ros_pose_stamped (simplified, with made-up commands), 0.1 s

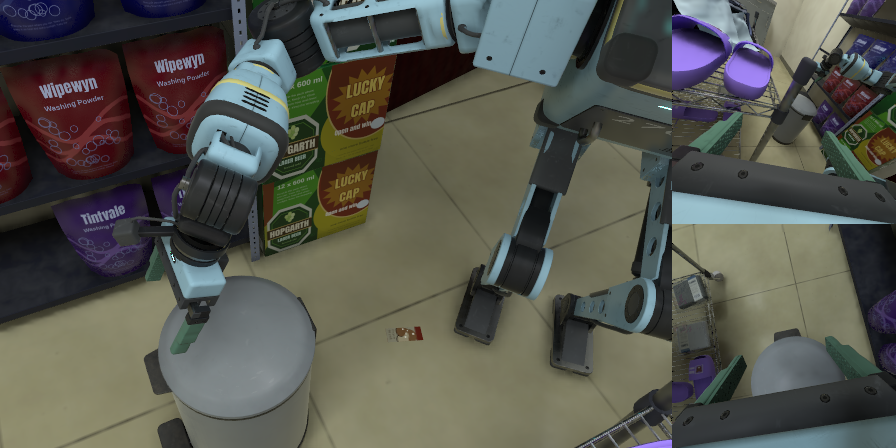R 516 -586 523, 30 -31 -90, -70 -71 0, 110. L 410 128 621, 35 -90 -27, -88 -41 22, 110. Camera 830 -288 1216, -60 -15 -78, -33 94 7
right_pose: {position: {x: 0.5156, y: -0.5861, z: 0.5227}, orientation: {x: 0.902, y: -0.370, z: 0.203, w: 0.086}}
right_gripper: {position: 0.1100}
left_pose: {position: {x: 0.4099, y: 0.1277, z: 0.6208}, orientation: {x: 0.706, y: -0.371, z: 0.455, w: 0.396}}
left_gripper: {position: 0.1100}

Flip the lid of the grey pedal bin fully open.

right_pose: {position: {x: 0.5161, y: -0.5859, z: 0.5025}, orientation: {x: 0.902, y: -0.370, z: 0.204, w: 0.086}}
left_pose: {position: {x: 0.4099, y: 0.1278, z: 0.6007}, orientation: {x: 0.706, y: -0.371, z: 0.455, w: 0.396}}
